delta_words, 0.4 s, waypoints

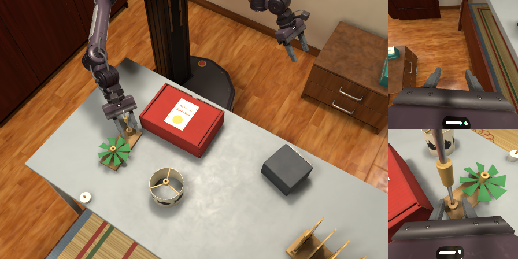R -256 1174 673, 31 71 -63, -90 0 -44, 42. L 377 1109 970, 45 76 -46, -71 0 -70, 60. Base. Camera 1205, -2 87 50, 100 2 0

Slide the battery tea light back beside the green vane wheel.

R left 8 up 18 away 17 tipaway 0 L right 0 tipaway 0 B500500500
